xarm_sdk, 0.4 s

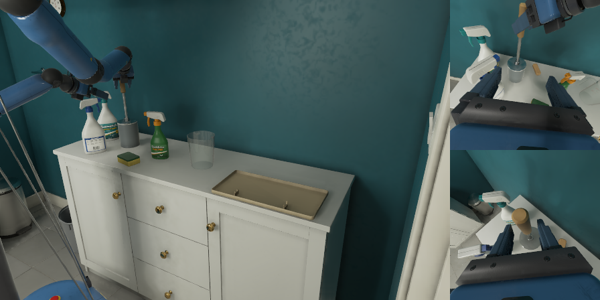R 641 280 318, 31 65 -69, 90 -43 0, 50. L 465 212 306, 86 22 -47, 25 -97 0, 94. Base. Camera -253 -1158 604, 70 61 -37, 65 -76 -2
right.set_servo_cartesian([641.4, 280.1, 317.7, -179.9, -46.0, 64.4])
right.set_gripper_position(454)
left.set_servo_cartesian([465.0, 211.7, 305.8, 179.9, -62.0, 14.5])
left.set_gripper_position(846)
base.move(0.0, 0.0, 0.0)

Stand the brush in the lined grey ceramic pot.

right.set_servo_cartesian([616.1, 226.2, 335.2, -180.0, -46.0, 64.5])
right.set_gripper_position(816)
left.set_servo_cartesian([464.8, 211.4, 305.9, 179.9, -62.1, 14.5])
base.move(0.0, -0.1, 0.0)
